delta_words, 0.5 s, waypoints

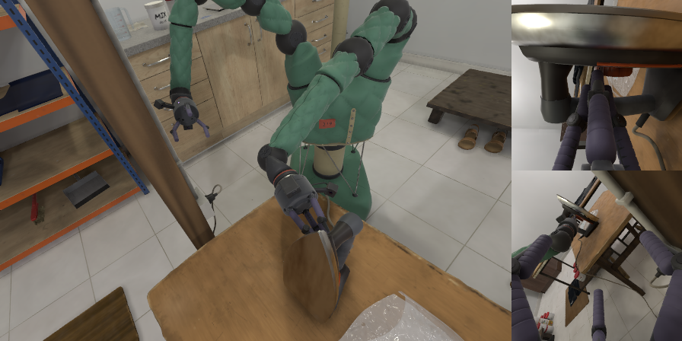R -264 408 617, 35 7 -93, -90 29 -32, 102. L 71 430 218, 36 11 -93, -65 74 -16, 15. Camera 1227, -10 70 71, 99 14 0

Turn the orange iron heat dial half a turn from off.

R right 0 L right 5 up 1 near 5 tipaway 1 ccw 1 open 1
